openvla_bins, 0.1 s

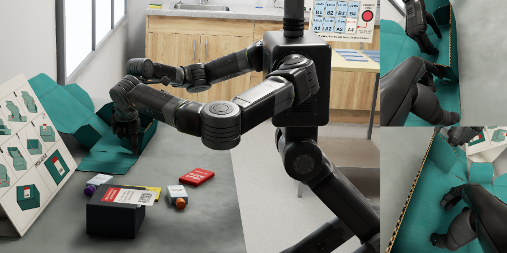R -197 24 1952, -5 95 30, -35 27 -90, 53, tips 14 12 124, 23 81 125, 6 79 125, -10 41 64, -21 39 58. L -167 54 1760, 5 93 35, 22 33 -92, 49, tips 15 -2 124, 15 -89 126, 6 -44 75, -9 -40 66, -21 -39 60. Base. Camera 1490, 4 -95 -30

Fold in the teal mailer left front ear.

128 128 128 128 128 128 137 128 128 128 128 128 128 128 128 128 128 128 128 128 128 128 134 130 137 128 128 128 136 128 128 128 128 128 128 128 128 128 128 128 128 128 128 128 128 128 128
